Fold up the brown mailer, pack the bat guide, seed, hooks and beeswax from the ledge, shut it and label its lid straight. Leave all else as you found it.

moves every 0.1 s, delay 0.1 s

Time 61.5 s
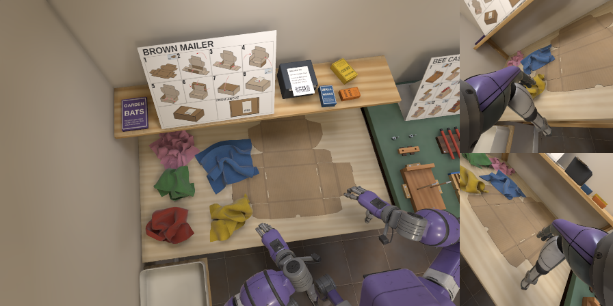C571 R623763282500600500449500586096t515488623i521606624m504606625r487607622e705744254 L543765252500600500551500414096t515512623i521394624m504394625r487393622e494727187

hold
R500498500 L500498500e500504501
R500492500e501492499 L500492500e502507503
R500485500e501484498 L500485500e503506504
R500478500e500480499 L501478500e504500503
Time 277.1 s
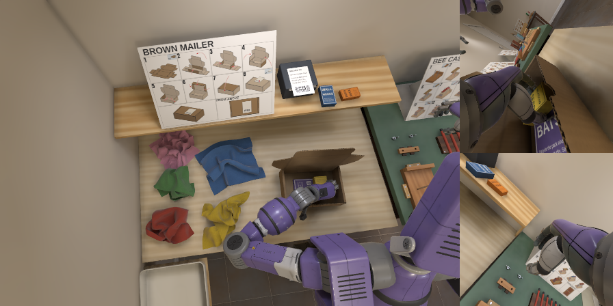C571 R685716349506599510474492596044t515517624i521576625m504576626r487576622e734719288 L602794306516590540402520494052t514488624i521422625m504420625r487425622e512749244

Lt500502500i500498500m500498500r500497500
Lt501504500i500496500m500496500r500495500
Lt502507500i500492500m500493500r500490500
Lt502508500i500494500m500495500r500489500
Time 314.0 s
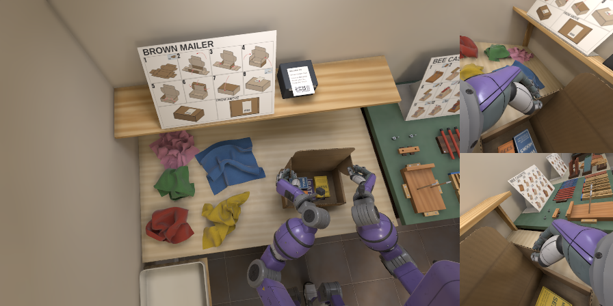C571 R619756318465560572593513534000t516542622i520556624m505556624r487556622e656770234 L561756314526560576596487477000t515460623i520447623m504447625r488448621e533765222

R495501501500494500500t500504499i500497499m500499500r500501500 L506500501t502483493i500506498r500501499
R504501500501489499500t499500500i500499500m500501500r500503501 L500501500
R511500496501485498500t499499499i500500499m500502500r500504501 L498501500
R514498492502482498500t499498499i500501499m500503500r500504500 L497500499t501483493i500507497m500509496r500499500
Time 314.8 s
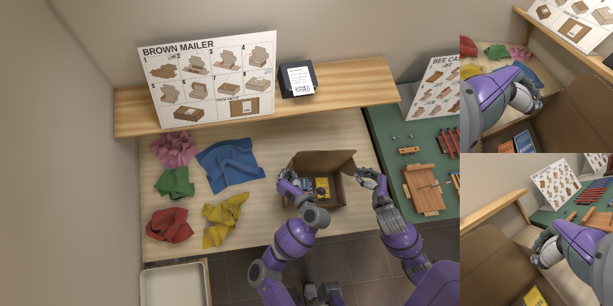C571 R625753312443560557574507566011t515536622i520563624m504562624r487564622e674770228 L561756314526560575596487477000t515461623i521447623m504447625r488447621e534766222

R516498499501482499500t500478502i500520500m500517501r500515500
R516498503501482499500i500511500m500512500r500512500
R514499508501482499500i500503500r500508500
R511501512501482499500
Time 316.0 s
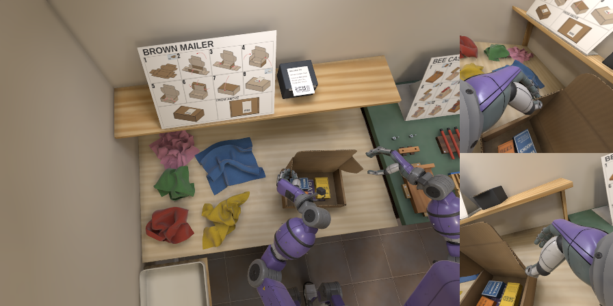C571 R638754324421561505506500600056t515511625i520582625m504582625r487583622e702751231 L561756314526561575596487477000t515460623i520447623m504447625r488447621e534766222

Re501498501
hold
Rr500499500
R491503507500498502500t500503500i500498500m500499500r500498500
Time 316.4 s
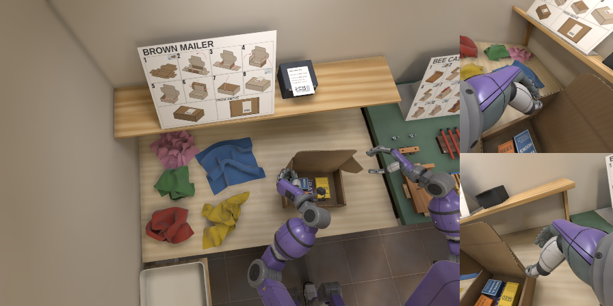C571 R638754324421562504505500600056t515511625i520582625m504582625r487583622e702749232 L561756314526560575596487477000t515460623i520447623m504447625r488447621e534765222

R478507518500494504500t500510499i500494500m500497500 Li500505499r500500501
R472507515500491503500t500503500i500498500m500499500
R475504500500491501500t500510499i500494500m500496500r500498500
R480501490500492500500t500497500i501501500m500499500 L502500500t501482493i500505498r500502499
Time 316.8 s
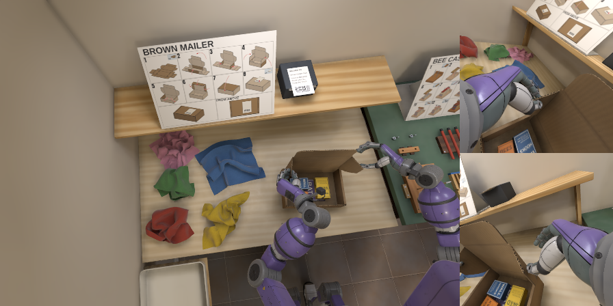C571 R629756329419559496495500600047t515517624i520578625m504580625r487581622e695751238 L561756314526560575596487477000t515460623i520447624m504447625r488446622e534765222

R481500489500492500500t500499500i501500500r500499500 L505500500
R481499494500493500500t500498500i500499500r500497500 L507500501
R482500497500493500500t501499500i500499500r500499500 L507500501
R483500498500495500500t501503500i500495500m500495500r500494500 L506501500
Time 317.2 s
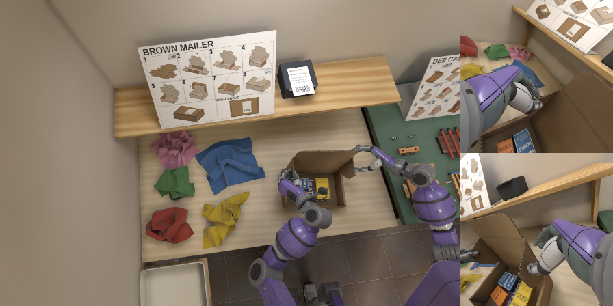C571 R622756325420559487484500599044t514518624i521577625m504579625r487578622e692751240 L562756314526560575596487477000t515460623i521446624m504447625r488447621e535766223

R484500499t501503500i500495500
R486500500500501500500t502504500i500495500m500490500r500494500
R488501501500503500500t502504500i500495500m500495500r500494500
R490501501500504500500t502498500i500495500m500495500r500494500
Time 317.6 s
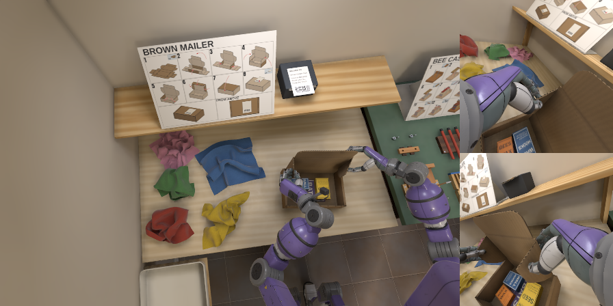C571 R616756324421559485482500598035t513521624i521571625m504572625r487572622e688751243 L563756314526560575596487477000t515460623i521446624m504447625r488448621e536766223

R491501501500505501500i500495500m500495500r500494500
R491500501500505501500i500495500r500494500
R493500502500505500500i500495500m500495500r500494500
R494500503500506500500i500495500m500495500r500494500
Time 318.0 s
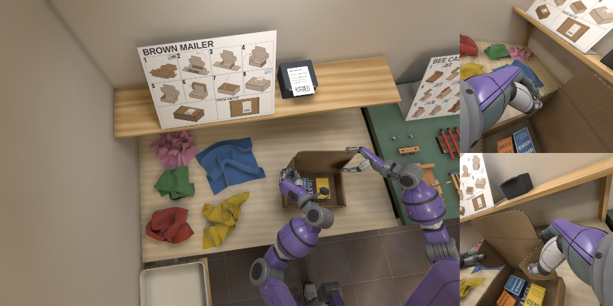C571 R612756325420559490488500599033t513518624i521565625m504566625r487564622e687753242 L563756314526560575597487477000t515460623i521446624m504447625r488448621e536766223

R495500503500506500500i500495500m500495500r500494500
R497500502i500495500m500495500
Rt502502501i500498500m499498500
Rt502508500i500498499r500498499
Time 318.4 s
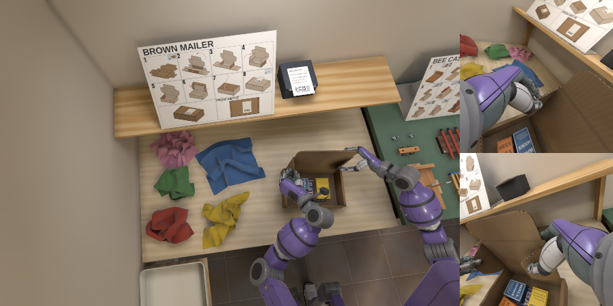C571 R610756326419559495494500600027t513517624i521559626m504560625r487558622e686754242 L563756314526560575597487477000t515460623i521446624m504447625r488448621e536766223

Rt503515498i500495498m500499499
R499500501t502512498i500498498m500501499r500501500 L501500501
R499500501500498500500t501503499i500507500m500508500r500506500 L500500500
R501500500500497500500t501494501i500516501m500515501r500516500 L498501500
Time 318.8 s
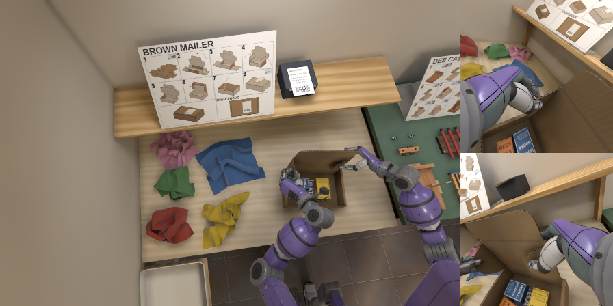C571 R610756326419559495494500600018t515525624i521558624m504559624r487557621e686754242 L563756314526560575596487477000t515460623i521446624m504447625r488448621e536766223

R503500498t501491501i500517501m500515501r500514500 L498501500
R506500496t501492501r500511500 L498501500
R506501496t501495500r500507500 L498500500
R507500497 L497500500
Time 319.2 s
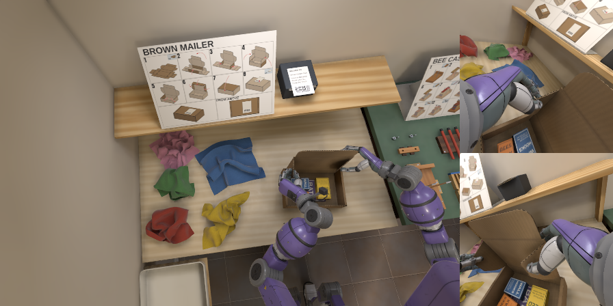C571 R612756325419559493491500600044t515516624i521575625m504576625r487573622e687753242 L562756314526560575596487477000t515460623i521447624m504447625r488447621e535766223

R508500498 L497500500
R514496498t501501500
R521488498t501502500
R526482498t501503500
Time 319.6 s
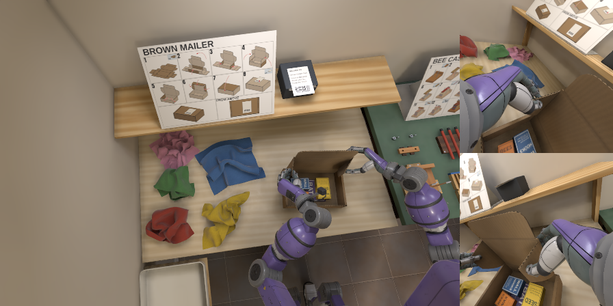C571 R617754324419559493491500600047t515514624i521576625m504576625r487577622e689753240 L561756314527560575596487476000t515460623i521447624m504447625r488447621e535766223

R527481498t500501500m500499500r500499500
R521477499500500495500t500506500i500494500m500495500r500495500
R511471502501500488500t500511500i500490500
R503467504501501483500i500496500m500495500r500495500
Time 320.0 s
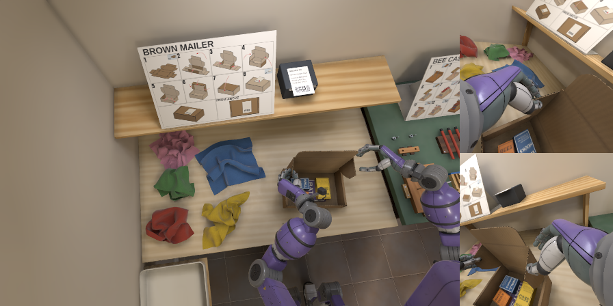C571 R626747323421561493491500600043t515517624i521575625m504575625r487575622e696748240 L561756314526560575596487476000t515460623i521447624m504447625r488447621e535766222

R501468504500501482500t500504500i500496500m500495500r500495500
R501467504501501482500i500501500m500498500r500495500
R499469503501501482500t500504499i500496499m500498499
R494472503501501481500t500502500i500498500m500498500
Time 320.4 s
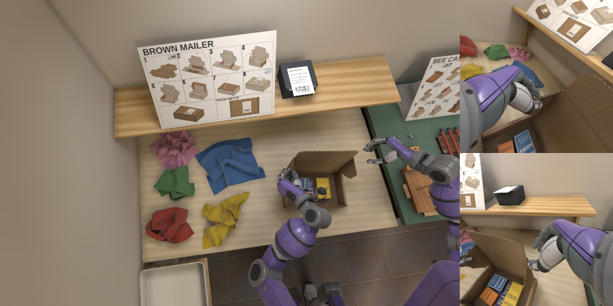C571 R628732325441581495493501600028t515525624i521569625m504569625r487568622e694736249 L561756314526560575596487477000t515460623i521447624m504447625r488446621e535766222

R488477503501501482500t500505499i500498500m500498500
R480482503501501482500t501511497i500494499m500496499
R473487502501502482500t500501500i500499500m500499500
R469490502501502482500t500506499i500496499m500498499
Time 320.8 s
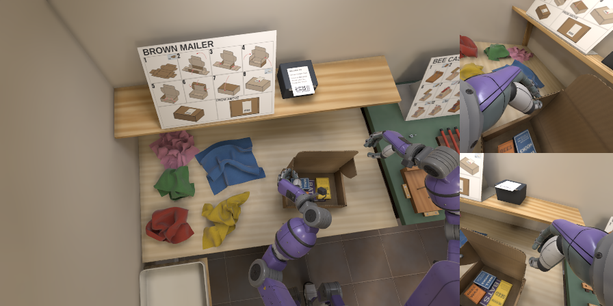C571 R622724326465594497495501600016t516533622i521564624m504566625r487567622e686724259 L561756314526560575596487477000t515460623i521447624m504447625r488446621e535766223

R467491502501501482500t499493502i500503501m500501501
R466493503501501481500
R467493502501501482500e460473512
R475494501501501486500
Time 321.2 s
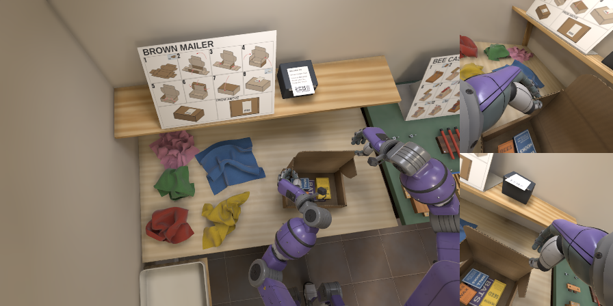C571 R609721327491600499497501600022t515529624i521565625m504566625r487567622e670713267 L561756314526561575596487477000t515460623i521447624m504447625r488446621e535766223

R489497500
hold
hold
hold
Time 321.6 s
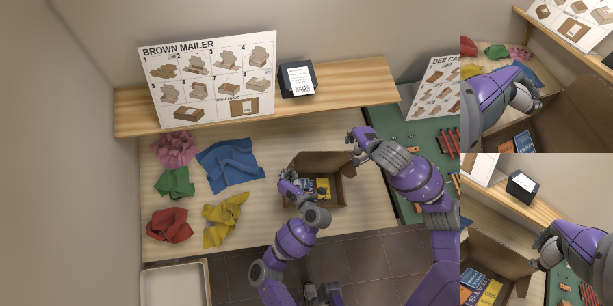C571 R605719327500600500498500600023t515527624i521566625m504566626r487567622e662708268 L561756314526561575596487477000t515460623i521447624m504447625r488446621e535766222

R518505501500499508500t500499500i500501500m500501500r500501500
R537509501500500515500t500494500i500507500m500506500r500506500
R549510502500501518500t500488500i500512500m500512500r500512500
R546510501500500519500t500485500i500515500m500514500r500512500 Lt501482492r500503499
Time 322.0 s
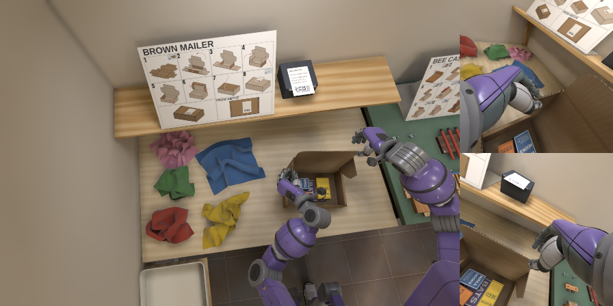C571 R612721328490599500498500600027t515526624i521568625m504568626r487569622e671713266 L561756314527560575596487476000t515460623i521447624m504447625r488446621e535766222

R542515500499500519500i500510500r500510500
R539521499499500518500e542525473
R535528498500500518500
R531533497500501519500
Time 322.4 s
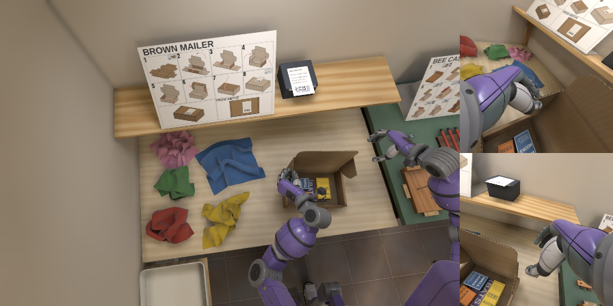C571 R629727328464593499498500600055t515512624i521582625m504582626r487582622e690724257 L561756314527560575596487476000t515460623i521447624m504447625r487446621e535766222

R526536496500501518500
R521537496500500518500
R506535495500500518500
R489533494499501518500
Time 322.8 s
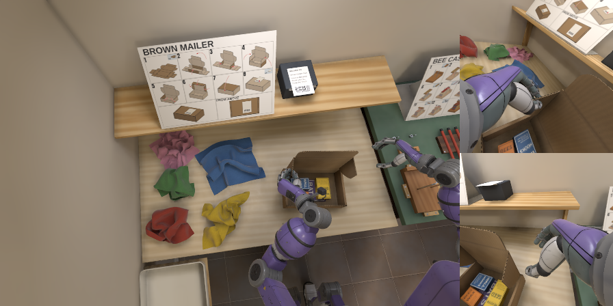C571 R640743326437578500499499600056t515511624i521582625m504582626r487583622e702736243 L561756314527561575596487476000t515460623i521447624m504447625r487446621e535766223

R475529496499500518500
R469523499500500517500t500502500r500498500
R472518500500500511500i500498500m500498500
R481511499t500504500i500497500m500497500r500497500
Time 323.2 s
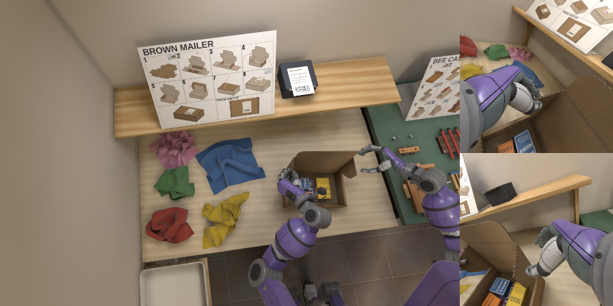C571 R630753325421561499499500600055t515511624i521582625m504582626r487582622e699748236 L561756314526561575596487477000t515460623i521447624m504447625r487447621e535766223

R486506498500496500500t500505500i500495500m500495500r500496500
R487502498500491500500t500503500i500499500m500499500 Lt502482492r501504499
R488500498500488500500t501510499i500495499m500497499
R487500498500488500500t501514498i500493499m500496499r500495500
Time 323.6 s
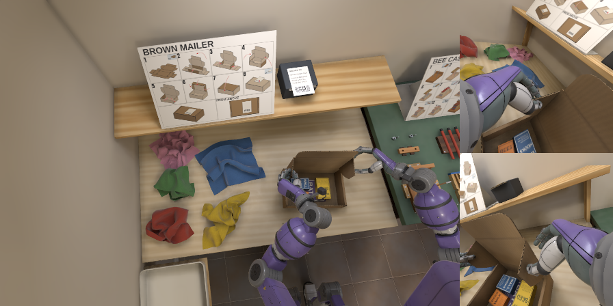C571 R623756324419559494493500600047t515516624i521578625m504578626r487578622e695750238 L561756314526561575596487477000t515460623i521447624m504447625r487447621e535766223

R487499498t502519497i500489499m500494499
R486500499t501514497i500491499m500494499r500494500
R487500501500502500500t501512497i499492499m500494499r500494500
R488500502500504500500
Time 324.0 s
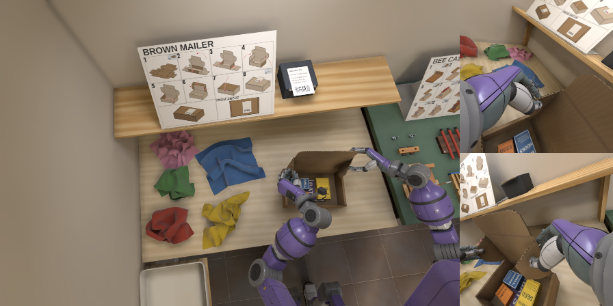C571 R617756323420559486483500598022t515533622i521569624m504572624r487572622e692750241 L561756314526561575596487477000t515460623i521447624m504447625r488447622e535766223

R490500501500504500500t501508498i500493499m500497500
R490500500500504500500
R491500501500505500500t502510497i500490498m500495499r500496500
R492500501500505500500i500490498m500495499r500495500
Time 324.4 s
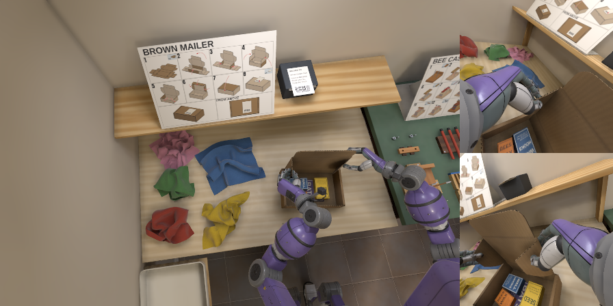C571 R614756324420559491489500599015t515537621i521566624m504568624r487568622e690751241 L561756314526561575596487477000t515460623i521446624m504447625r488448621e535766223

R493500502500505500500t502508498i500491498m500495499
R494500502500504501500t501508498i500492498m500496500r500497500
R495500502500504501500t501508498r500497500
R496500501500503500500i500493498m500497500r500497500
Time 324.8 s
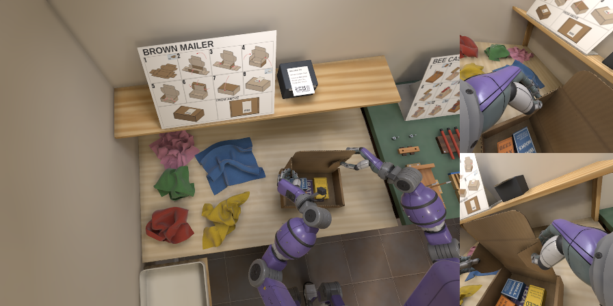C571 R612756325419559496496500600005t515541620i521561623m504562623r487563622e689752241 L561756314526561575596487477000t515460623i521446624m504447625r488449621e535766223

Rt502507498i500493498r500497500
Ri500493498m500497499
Rt502507498m500497499r500498500
Ri500493499
Rm500497500r501496499
Rt502508497i500492498m501496499
Rt502509497i500492497
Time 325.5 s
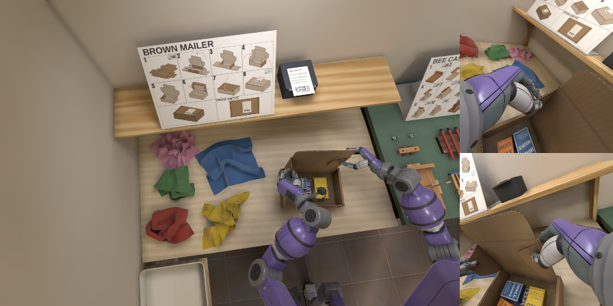C571 R611756326419559498498500600002t515542621i521559624m504560624r488559622e689753241 L561756314526561575597487477000t515460623i521446624m504447625r488449621e535766223

Rt502510497m500496499r500497499
Rt502508497i500494498m500497499r500498499
R498500500500497500500t501503499i500498500m500499500r500499500
R498500500500494500500t500499500i500501500m500501500r500501500
R499500498500495500500t500499500i500501500m500502500r500502500
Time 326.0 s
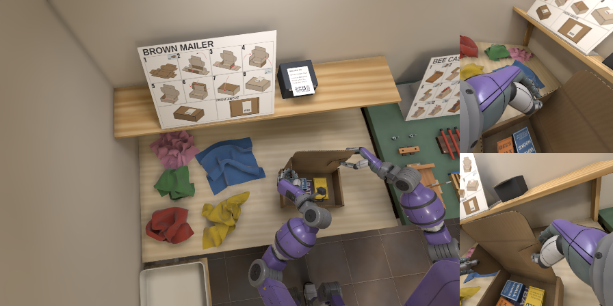C571 R611756326419559496495500600002t515541621i521559624m504559624r488559622e689752242 L561756314526561575597487477000t515460623i521446624m504447625r488449621e535766223

R502500496t500498500i500502500m500503500r500503500
R504500496t500498500i500502500m500503500r500503500
R506500497t500493500i500505500m500506500r500507500
R507500498t501483501i500513500m500513500r500510500e507497497 L501500500
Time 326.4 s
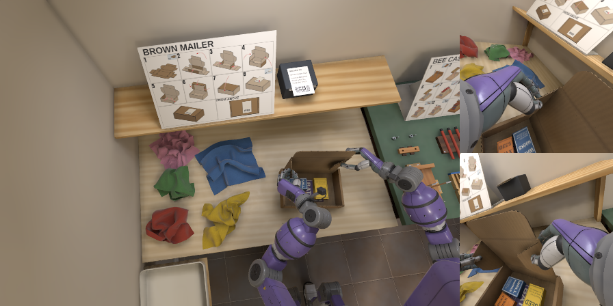C571 R612756324419559493492500600011t514537622i521564625m504563624r488562622e689752242 L561756314526560575596487477000t515460623i521446624m504447625r488449621e535766223

R509499498t501477502i499516500m500513501r500510500e509496497
R515492498t501478502i500510501m500508501r500510500
R521485498t501484501i500502501
R524481498t500498500
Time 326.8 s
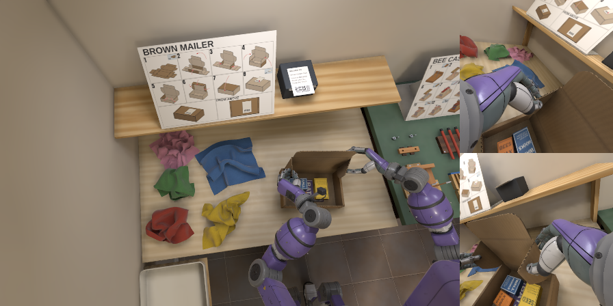C571 R618754323419559493492500600049t515513624i521578625m504576625r488575622e693750240 L561756314526560575596487477000t515460623i521446624m504447625r488449621e535766223

R522481498500500499500t500508500i500498500m500497500r500496500
R515475500500500493500t499516500i500494499m500495500r500494500
R504470502500500486500t500513500m500495500
R501466504501501482500t500506500i500495500m500495500r500494500
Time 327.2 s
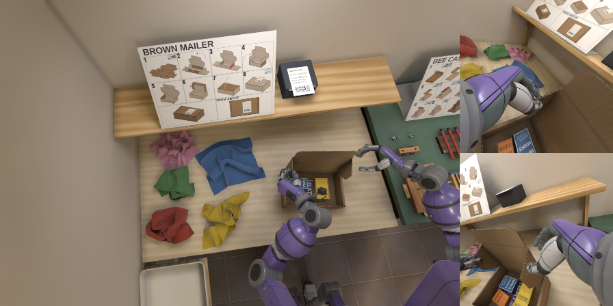C571 R625744323424564494492500600037t515521624i521573625m504573625r488572622e698745240 L561756314526560575596487477000t515460623i521447624m504447625r488448621e535766223

R501467503501502481500t500503500i500496500m500495500
R500468503500501482500t500502500i500496500m500496500
R497468504501501482500t500499500i499500500m499500500
R491475504501501482500t500505499i500497500m500499500
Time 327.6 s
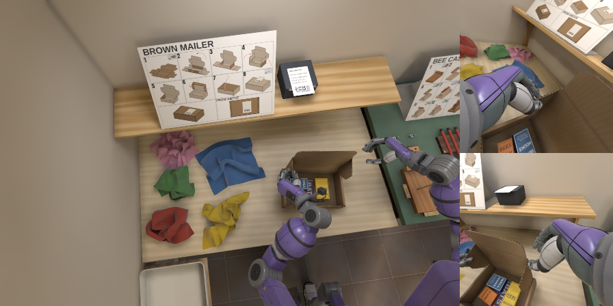C571 R626731325443582496494501600026t515526624i521568625m504567625r488567622e695732250 L561756314526560575596487477000t515460623i521447624m504447625r488448621e535766223

R485479503501501482500t500501500i500499500
R478484503501501482500t500504500i500498500
R472488503501502481500t501511498i500494499m500496499
R468491503501502481500t500501500i500499500m500499500
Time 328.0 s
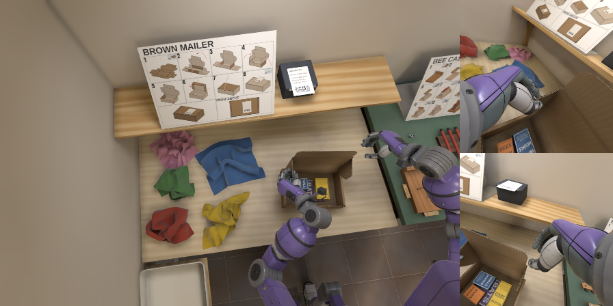C571 R620723326467594498496501600023t515529624i521567625m504566625r488567622e686721260 L561756314526561575596487477000t515460623i521447624m504447625r488448621e535766223

R467492503501501482500t500497500m500501500
R466493503501501482500
R468494503501501483500t500496501
R480496501501500489500
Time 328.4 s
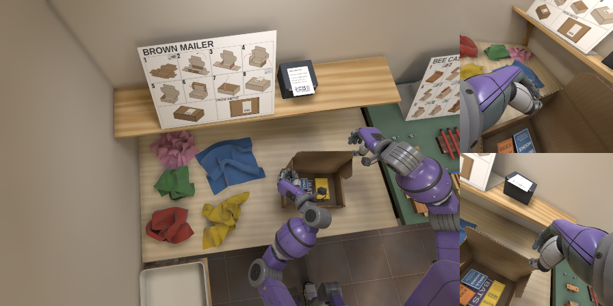C571 R606720327494600499498501600023t515528624i521566625m504567625r488567622e668710267 L561756314526561575596487477000t515461623i521447624m504447625r488448621e535766223

R493498500
hold
hold
hold
